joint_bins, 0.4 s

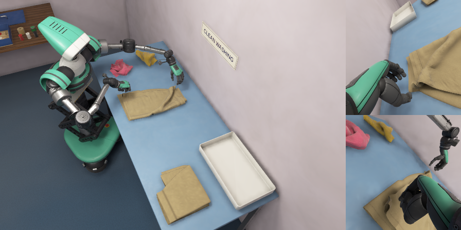R joints 78 29 -81 124 -132 64 -143, 374 102 875, 5 7 -100, 50 86 9, 0, tips 21 44 80, 17 48 125, 6 44 74, -10 40 66, -22 39 60. L joints 84 43 -63 53 89 -60 -25, 701 322 892, 0 -5 -100, -88 47 -3, 44, tips 15 -18 124, 21 -76 126, 4 -76 126, -13 -76 122, -27 -79 109. Torso joints 203. Base. Camera 1150 -1123 2320, -19 60 -77, 94 33 2

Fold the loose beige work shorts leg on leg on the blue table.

127 132 129 128 130 124 127 0 128 128 128 128 128 128 128 128 128 128 128 128 128 128 128 133 117 128 112 129 119 105 118 128 128 128 128 128 128 128 128 128 128 127 128 128 128 128 128 128 128 128
